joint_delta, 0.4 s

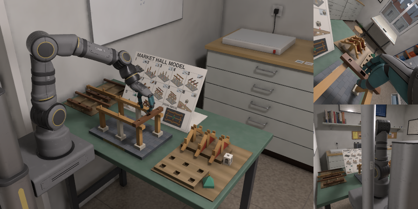R joints -9 -4 -28 120 -44 56 93, 370 -214 172, 3 1 -100, 1 -100 -1, 28, tips 12 19 104, 17 60 105, 3 59 105. Torso joints 508. Base. Camera -498 -949 803, 69 54 -48, 61 -79 0

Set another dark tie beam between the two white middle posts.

R428451593553463493520501i500500500m500501500 B500500500
